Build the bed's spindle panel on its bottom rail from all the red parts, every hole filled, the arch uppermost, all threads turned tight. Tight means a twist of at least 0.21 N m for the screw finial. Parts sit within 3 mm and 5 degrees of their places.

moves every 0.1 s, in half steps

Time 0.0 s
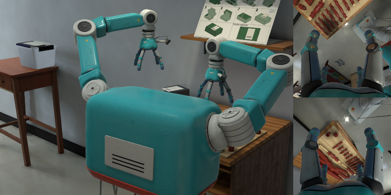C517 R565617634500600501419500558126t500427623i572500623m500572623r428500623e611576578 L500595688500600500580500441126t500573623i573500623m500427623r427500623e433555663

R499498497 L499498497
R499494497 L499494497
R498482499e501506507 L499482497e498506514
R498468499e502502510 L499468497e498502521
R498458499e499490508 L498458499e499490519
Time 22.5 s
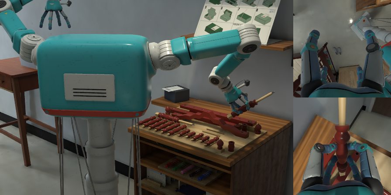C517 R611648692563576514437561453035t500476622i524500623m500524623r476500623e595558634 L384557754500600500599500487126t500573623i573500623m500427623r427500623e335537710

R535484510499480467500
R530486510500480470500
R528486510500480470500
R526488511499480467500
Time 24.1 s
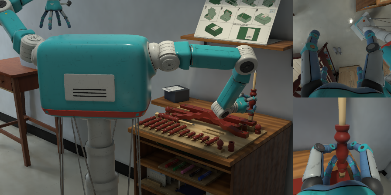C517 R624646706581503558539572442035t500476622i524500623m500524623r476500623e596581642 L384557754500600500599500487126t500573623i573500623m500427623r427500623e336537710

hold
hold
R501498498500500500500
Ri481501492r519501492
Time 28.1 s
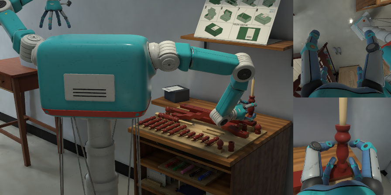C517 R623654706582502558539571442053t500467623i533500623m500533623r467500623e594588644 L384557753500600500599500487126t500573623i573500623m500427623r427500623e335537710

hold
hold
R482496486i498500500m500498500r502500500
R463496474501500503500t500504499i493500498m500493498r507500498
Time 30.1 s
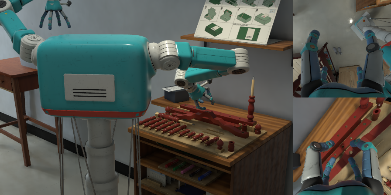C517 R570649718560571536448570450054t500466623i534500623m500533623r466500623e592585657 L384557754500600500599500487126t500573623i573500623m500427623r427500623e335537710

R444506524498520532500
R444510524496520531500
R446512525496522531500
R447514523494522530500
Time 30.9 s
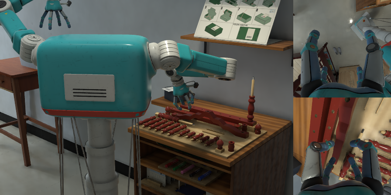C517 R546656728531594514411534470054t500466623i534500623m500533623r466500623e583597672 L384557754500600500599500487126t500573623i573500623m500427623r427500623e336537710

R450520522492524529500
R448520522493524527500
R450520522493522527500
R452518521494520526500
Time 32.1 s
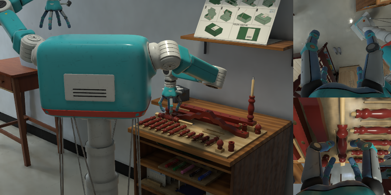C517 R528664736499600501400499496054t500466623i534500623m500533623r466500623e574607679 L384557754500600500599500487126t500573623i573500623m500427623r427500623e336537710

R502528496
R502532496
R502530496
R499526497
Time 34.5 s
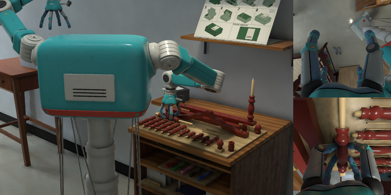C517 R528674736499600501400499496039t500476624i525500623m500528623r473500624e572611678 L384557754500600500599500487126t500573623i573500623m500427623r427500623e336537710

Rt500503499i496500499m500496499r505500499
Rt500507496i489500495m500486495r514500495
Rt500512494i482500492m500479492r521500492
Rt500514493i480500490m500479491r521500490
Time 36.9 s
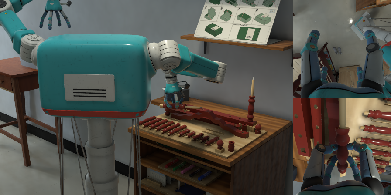C517 R536658737519598501404519482035t500478623i523500623m500526622r475500623e574601683 L384557754500600500599500487126t500573623i573500623m500427623r427500623e336537710

R537484509499480467500i481501491r520501491
R537484511499480467500i481501491r520501491
R534486512498480469500i481502491r520502491
R531486513498480469500i481502491r520502491
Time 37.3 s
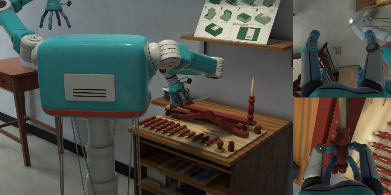C517 R545656740542591505415541468035t500478623i523500623m500526622r475500623e573598686 L384557754500600500599500487126t500573623i573500623m500427623r427500623e336537710

R529484514500480468500i481502491r520502491
R528482516500478468500i481502491r520502491
R525482519499478467500i481502491m499480492r520502491
R524484521498480469500i481502491m499480492r520502491
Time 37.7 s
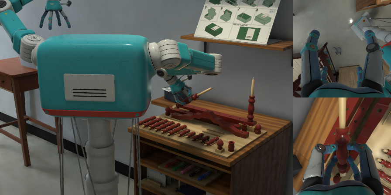C517 R551652744562578512434560455035t500478623i523500623m500526622r475500623e571595690 L384557754500600500599500487126t500573623i573500623m500427623r427500623e336537710

R521484522498480469500i481502491m499480492r520502491
R519482523499480467500i481502491m499480492r520502491
R514484523500480468500i481502491m499480492r520502491
R513484525500480468500i481502491m499480492r520502491
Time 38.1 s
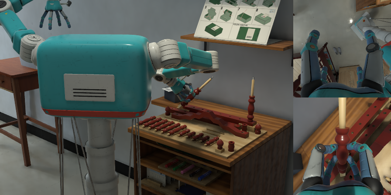C517 R555650749575563520454571447035t500478623i523500623m500526622r475500623e568593693 L384557754500600500599500487126t500573623i573500623m500427623r427500623e336537710

R509484525498480469500i481502491m499480492r520502491
R504484526498478469500i481502491m499480492r520502491
R499486528499478467500i481502491m499480492r520502491
R497486529500480468500i481502491m499480492r520502491
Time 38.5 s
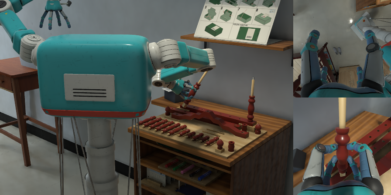C517 R557646755584545532481578441035t500478623i523500623m500526622r475500623e564592697 L384557754500600500599500487126t500573623i573500623m500427623r427500623e336537710

R494488530500480470500i481502491m499480492r520502491
R492490529498480469500i481502491m499480492r520502491
R488494530499480467500i481502491m499480492r520502491
R483496530498478469500i481502491m499480492r520502491
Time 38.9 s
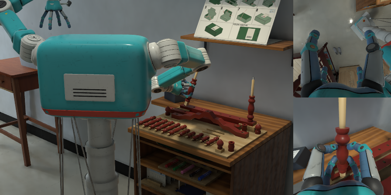C517 R556644763586521546513579439035t500478623i523500623m500526622r475500623e558593701 L384557754500600500599500487126t500573623i573500623m500427623r427500623e336537710

R480498528499480471500i481502491m499480492r520502491
R479500524501482472500i481502491m499480492r520502491
R483502519500486478500i481502491m499480492r520502491
R488500512500490485500i481502491m499480492r520503491
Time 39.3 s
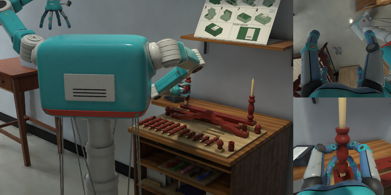C517 R551645769582505557536573442035t500478623i523500623m500526622r475500623e551595704 L384557754500600500599500487126t500573623i573500623m500427623r427500623e336537710

R493498506499494493500i481503491m499480492r520503491
Ri481503491m499480492r520503491
R501496498500500500500i481503491m499480492r520503491
Ri481503491m499480492r520503491
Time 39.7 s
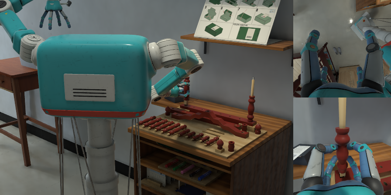C517 R551645770581503559540571443035t500478623i523500623m500526622r475500623e550595704 L384557754500600500599500487126t500573623i573500623m500427623r427500623e336537710

Ri481503491m499480492r520503491
R499498497i481503491m499480492r520503491
R499500497i481503491m499480492r520503491
R498504499i481503491m499480492r520503491
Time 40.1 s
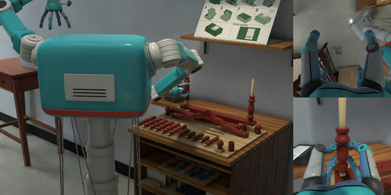C517 R551645770581502559540572443035t500478623i523500623m500526622r475500623e550595704 L384557754500600500599500487126t500573623i573500623m500427623r427500623e336537710

R498508499503500499500i481503491m499480492r520503491
R498508499i481503491m499480492r520503491
R499508497i481503491m499480492r520503491
R499508497i481503491m499480492r520503491
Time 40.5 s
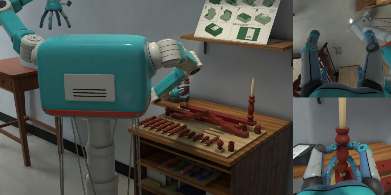C517 R550647770581501559540572443035t500478623i523500623m500526622r475500623e549597704 L384557754500600500599500487126t500573623i573500623m500427623r427500623e336537710

R501508498i481503491m499481492r520503491
R501506498i481503491m499480492r520503491
R499508497i481503491m499480492r520503491
R499508497i481503491m499480492r520503491
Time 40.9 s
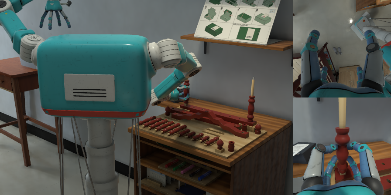C517 R550650770581501559540572443035t500478623i523500623m500526622r475500623e548599704 L384557754500600500599500487126t500573623i573500623m500427623r427500623e336537710

R501508498i481503491m499480492r520503491
R501508498i481503491m499480492r520503491
R499508497i481503491m499480492r520503491
R499506497i481503491m499480492r520503491
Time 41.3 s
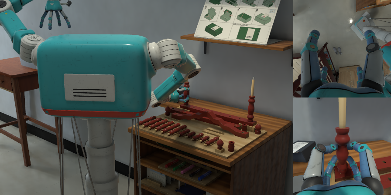C517 R550652770581502559540572443035t500478623i523500623m500526622r475500623e547601704 L384557754500600500599500487126t500573623i573500623m500427623r427500623e336537710

R500504500i481503491m499480492r520503491
Ri481503491m499480492r520503491
Rt500512495i481503491m499481492r520503491
Ri481503491m499481492r520503491
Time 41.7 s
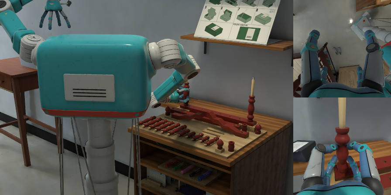C517 R550653770581501559540572443035t500478623i523500623m500526622r475500623e546602703 L384557753500600500599500487126t500573623i573500623m500427623r427500623e336537710

Ri481503491m499481492r520503491
R501498498i481503491m499481492r520503491
Ri481503491m499481492r520503491
Ri481503491m499481492r520503491
Ri481503491m499480492r520503491
Rt500507497i488502495m499488496r512502495
R500498500t500501499i498500499m500498499r502500499
Rt500499500i501500500m500501500r499500500
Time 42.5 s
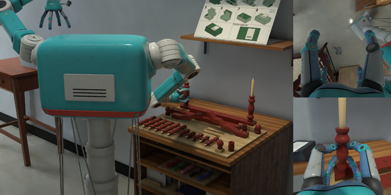C517 R550653770581501559540572443036t500477623i524500623m500527623r474500623e546602703 L384557753500600500599500487126t500573623i573500623m500427623r427500623e336537710

Rt500498500i502500500m500502500r498500500
Rt500497500i503500500m500503500r497500500
Rt500493500i506500500m500506500r494500500
Rt500491500i508500500m500509500r493500500
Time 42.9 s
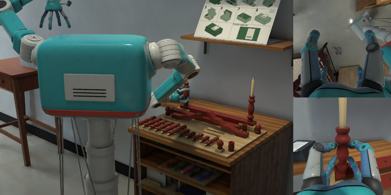C517 R550653770581502559540572443046t500472623i528500623m500531623r470500623e546602703 L384557754500600500599500487126t500573623i573500623m500427623r427500623e336537710

Rt500493500m500505500r495500500
Ri504500500m500501500
hold
hold
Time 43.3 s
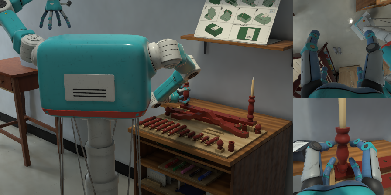C517 R550653770581502559540572443055t500467623i533500623m500534623r466500623e546602703 L384557754500600500599500487126t500573623i573500623m500427623r427500623e336537710

hold
hold
R483496484t500501500i498500500m500499500r502500500
R466496473499502502500t500504500i495500500m500496500r505500500
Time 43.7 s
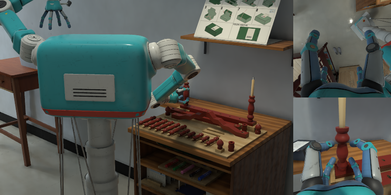C517 R548653768581502559540572443054t500467623i533500623m500534623r467500623e546602703 L384557754500600500599500487126t500573623i573500623m500427623r427500623e336537710

R452496465492500510500
R450498464484498517500t500504500i495500500m500496500r505500500
R458498470479496524500t500504500i495500500m500496500r505500500
R470502479476496527500t500504500m500496500
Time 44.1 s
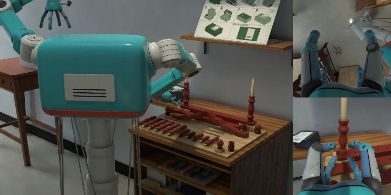C517 R539653762579517559533570436045t500471623i528500623m500530623r472500623e548600704 L384557754500600500599500487126t500573623i573500623m500427623r427500623e336537710

R476502486474496526500t500501500i499500500m500498500r501500500
R477504488476496527500t500504499i494500498m500494499r506500498
R476504486475496529500t500501500i499500500m500498500r501500500
R476506484475496529500t500504499i494500498m500495499r506500498
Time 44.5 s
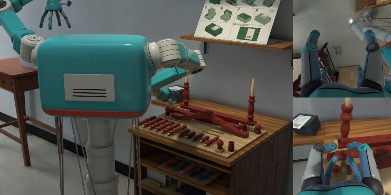C517 R533655760571544556521562425037t500475622i524500622m500525622r476500622e553595703 L384557754500600500599500487126t500573623i573500623m500427623r427500623e336537710

R475506483476496527500t500499501i502500501m500500501r498500501
R473508482474496526500m500501501
R471508481473496528500
R470508479475496529500
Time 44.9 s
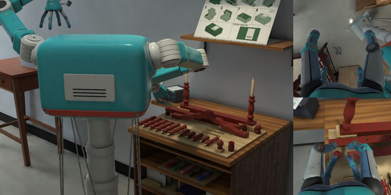C517 R526658755555569546511548413038t500474623i525500623m500525623r475500623e557593701 L384557754500600500599500487126t500573623i573500623m500427623r427500623e336537710

R469510476475496529500
R469510476476496527500
R469510476476496527500
R467510475473496528500
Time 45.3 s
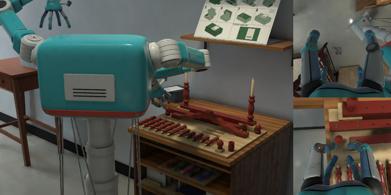C517 R519661750538586533506533406038t500474623i525500623m500526623r475500623e560593700 L384557754500600500599500487126t500573623i573500623m500427623r427500623e336537710

R469508476473496528500
R469508476475498529500
R467508475475498529500
R467508475475496529500
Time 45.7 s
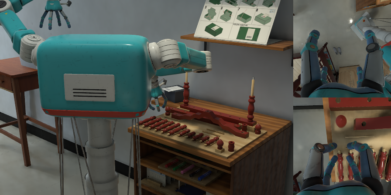C517 R511664745518597516503515401038t500474623i525500623m500526623r475500623e561594698 L384557754500600500599500487126t500573623i573500623m500427623r427500623e336537710

R469506476476496527500
R472506478479496524500
R477504482483496519500
R485502485488498514500
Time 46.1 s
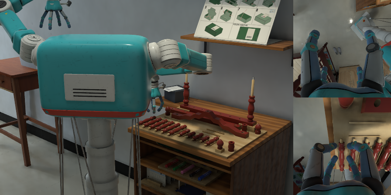C517 R506666741502600503505503400038t500474623i525500623m500526623r475500623e562596697 L384557754500600500599500487126t500573623i573500623m500427623r427500623e336537710

R490500492
hold
R501498498500500500500
hold
R501500498
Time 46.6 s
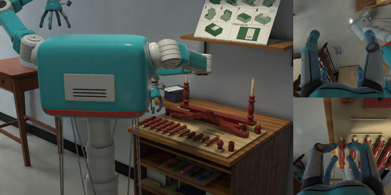C517 R505666740499600500505500400038t500474623i525500623m500526623r475500623e562597697 L384557754500600500599500487126t500573623i573500623m500427623r427500623e336537710

R500514500
R502528501
R502532501
R502530501
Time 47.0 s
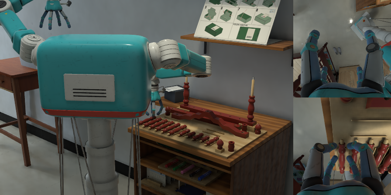C517 R505671740499600500505500400038t500474623i525500623m500526623r475500623e561600696 L384557754500600500599500487126t500573623i573500623m500427623r427500623e336537710

R501526498
R501520498
R501510498
R501502498
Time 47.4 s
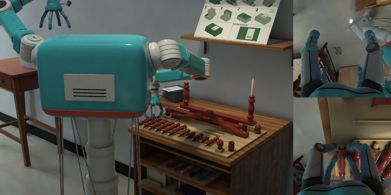C517 R505676740499600500505500400038t500474623i525500623m500526623r475500623e560602696 L384557753500600500599500487126t500573623i573500623m500427623r427500623e336537710

hold
hold
Rt500506500i495500500m500495500r504500501
hold
Ri495500500m500495500
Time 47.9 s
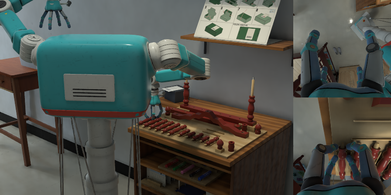C517 R505676740498600500505500400032t500479623i522500623m500524624r476500623e560602696 L384557753500600500599500487126t500573623i573500623m500427623r427500623e336537710

R503502499t500506500i495500500m500499500r505500500
Rt500501500i499500500m500499499r506500500
Rr506500500
Rt500503499i497500499m500496499r502500499
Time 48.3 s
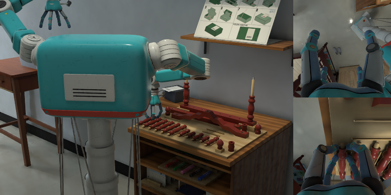C517 R505675740498600500505500400031t500480624i522500624m500524624r479500624e560602696 L384557753500600500599500487126t500573623i573500623m500427623r427500623e336537710

Rt500509496i488500495m500488495r509500496
Rt500513494i481500491m500481492r517500492
Rt500515493i478500489m500476489r521500490
R503500499r520500490
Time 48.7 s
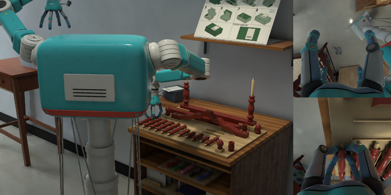C517 R505676740499600500505500400027t500483623i520500623m500523623r480500623e560602696 L384557753500600500599500487126t500573623i573500623m500427623r427500623e336537710

R503496499m500477489
R503488499t500513494
R503480499r519500491
R500466500t500511495i482500492m500483492r516500493
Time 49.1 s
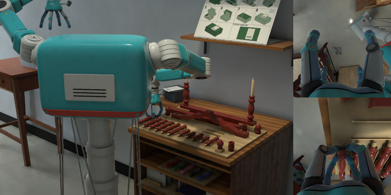C517 R505673740499600500505500400025t500483623i520500623m500521623r480500622e560601696 L384557754500600500599500487126t500573623i573500623m500427623r427500623e336537710

R498452499t500509496i485500494m500486494r513500495
R498448499i485500493r513500494
R501452498
R501464498
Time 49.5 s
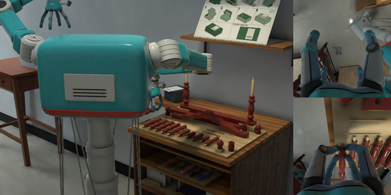C517 R505663740499600500505500400025t500483623i520500623m500521623r480500623e562596697 L384557754500600500599500487126t500573623i573500623m500427623r427500623e336537710

hold
hold
hold
R509492504504498495500
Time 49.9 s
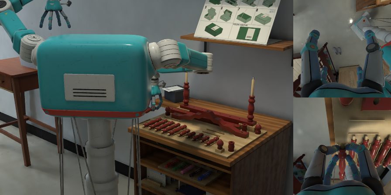C517 R505663740499600500505500400025t500483623i520500623m500521623r480500623e563595697 L384557754500600500599500487126t500573623i573500623m500427623r427500623e336537710

R518488508511498489500
R530482510518500484500
R540480514523500481500
R545478517524500478500
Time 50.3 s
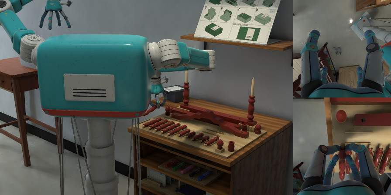C517 R513659744512598515506514401025t500483623i520500623m500521623r480500623e565592696 L384557754500600500599500487126t500573623i573500623m500427623r427500623e336537710

R546478519525500476500
R546476519527500477500
R547476517527500477500
R548478516525500476500
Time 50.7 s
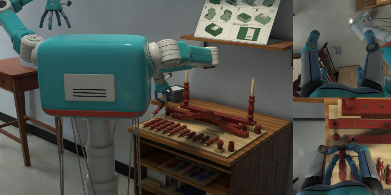C517 R522655748527591531510530405025t500483623i520500623m500521623r480500623e568588694 L384557754500600500599500487126t500573623i573500623m500427623r427500623e336537710

R545476517525500476500
R544474518527500477500
R544474518528500475500
R545474517525500476500
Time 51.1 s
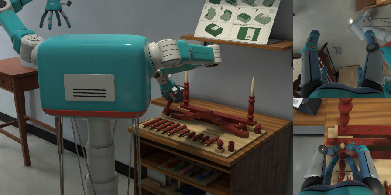C517 R534649753544575550517547414025t500483623i520500623m500521623r480500623e570586693 L384557754500600500599500487126t500573623i573500623m500427623r427500623e336537710

R545474517525500476500
R546474515527500477500
R542476513527500477500
R540476512526500474500
